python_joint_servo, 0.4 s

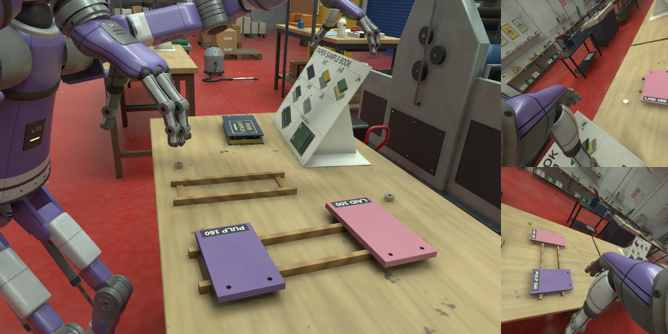R joints 144 62 -87 130 -100 87 -112, 450 -186 251, 0 0 -100, 100 0 0, 96, tips 15 -12 123, 21 106 124, 4 106 125, -13 107 122. L joints 134 50 -75 61 80 -81 10, 645 372 301, -1 -1 -100, -100 2 1, 96, tips 15 24 116, 21 -117 117, 4 -119 118, -13 -119 114. Torso joints 394. Base. Camera 742 -612 419, -28 87 -41, 95 32 3
right.servo_j([2.515, 1.090, -1.526, 2.271, -1.737, 1.524, -1.957])
right.gripper.move(0.096)
right.move_thumb(0.015, -0.012, 0.123)
right.move_index(0.021, 0.106, 0.124)
right.move_middle(0.004, 0.106, 0.125)
right.move_ring(-0.013, 0.107, 0.122)
left.servo_j([2.331, 0.876, -1.315, 1.069, 1.402, -1.416, 0.167])
left.gripper.move(0.096)
left.move_thumb(0.015, 0.024, 0.116)
left.move_index(0.021, -0.117, 0.117)
left.move_middle(0.004, -0.119, 0.118)
left.move_ring(-0.013, -0.119, 0.114)
torso.move(0.394)
base.move(0.000, 0.000, 0.000)

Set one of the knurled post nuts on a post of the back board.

right.servo_j([2.516, 1.090, -1.526, 2.271, -1.736, 1.526, -1.958])
left.servo_j([2.331, 0.878, -1.315, 1.073, 1.401, -1.415, 0.169])
left.move_middle(0.004, -0.119, 0.119)
base.move(0.016, 0.042, -0.173)
